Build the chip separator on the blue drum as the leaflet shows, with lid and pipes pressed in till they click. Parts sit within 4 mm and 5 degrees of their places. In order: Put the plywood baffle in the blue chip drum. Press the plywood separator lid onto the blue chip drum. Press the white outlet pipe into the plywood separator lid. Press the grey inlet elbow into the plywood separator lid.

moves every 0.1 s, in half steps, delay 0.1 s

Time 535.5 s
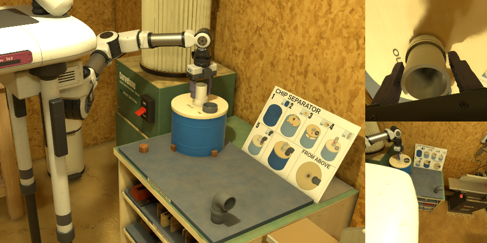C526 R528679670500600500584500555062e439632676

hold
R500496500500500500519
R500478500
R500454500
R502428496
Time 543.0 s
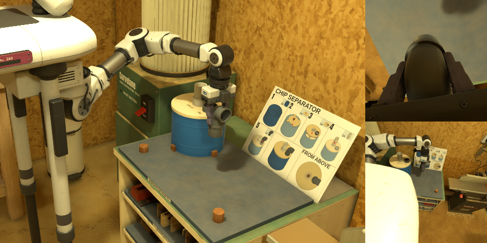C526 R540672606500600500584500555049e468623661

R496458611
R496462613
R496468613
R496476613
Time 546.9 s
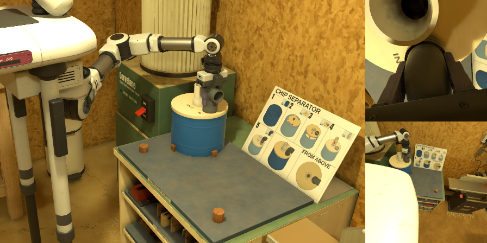C526 R537680655501600499584500554049e450633673

hold
hold
R500498500500500500500
hold
hold
hold
R500500500
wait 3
R500500500500500500512
hold
hold
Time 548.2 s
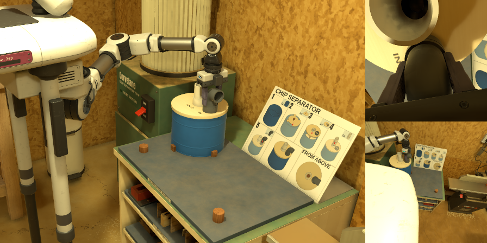C526 R538680655501600499584500554049e450633673

hold
R500496500500500500524
R498476500
R498450500
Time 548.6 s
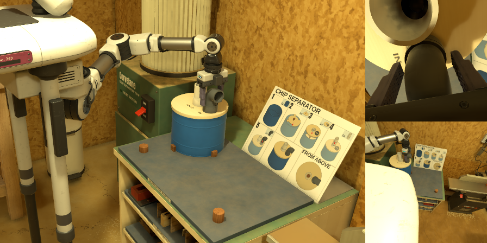C526 R538680655501600499584500554075e450633673

R500420500
R498400498500500502500
R489390491
R474396483
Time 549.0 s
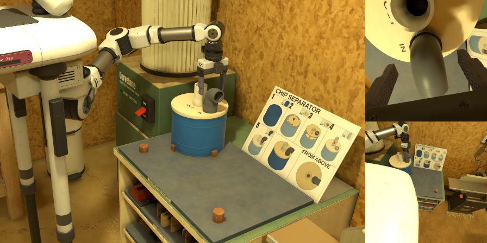C526 R537665656500600500584500554085e450626671

R450420467
R435448457
R439474460
R457486472
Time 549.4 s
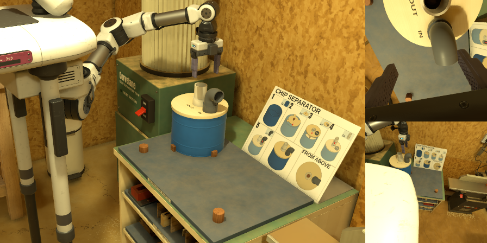C526 R529648650500600500584500554085e445617669

R478496486498500500500
hold
hold
hold
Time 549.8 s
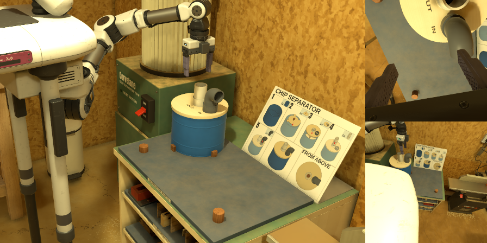C526 R523646646500600500584500554085e441616670

hold
hold
hold
hold
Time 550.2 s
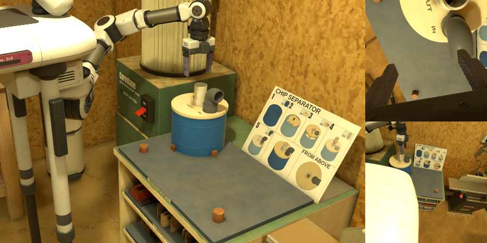C526 R523647646500600499584500554085e441616670

hold
hold
hold
hold
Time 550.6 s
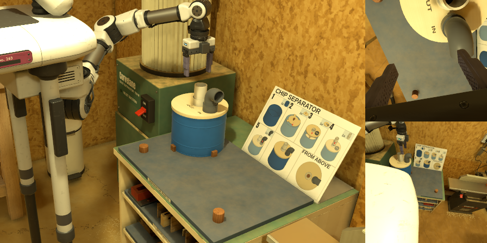C526 R523647646500600499584500554085e441616670

done
